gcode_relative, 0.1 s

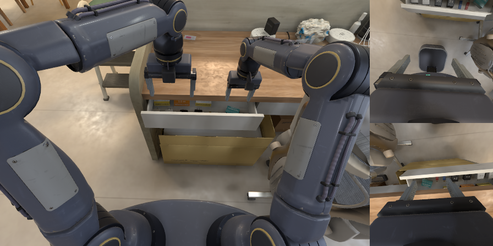R 567 -198 261, -1 0 -100, 0 100 0, 76. L 443 54 415, 0 0 -100, 0 -100 0, 110. Camera 45 2 829, 57 2 -82, 3 -100 0

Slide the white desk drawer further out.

T1 G91 G1 X14.0 Y15.3 Z-17.1
T2 G91 G1 X-0.2 Y0.4 Z0.1
